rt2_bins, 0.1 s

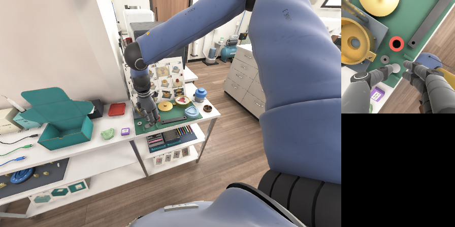R 596 -30 64, 0 0 -100, -86 -51 0, 22, tips 0 -23 177, 15 21 178, -15 21 178. Camera 135 -26 559, 68 -20 -71, -28 -96 0

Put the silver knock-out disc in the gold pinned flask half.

0 128 131 126 128 128 131 217 128 128 128 128 128 128 128 128 128
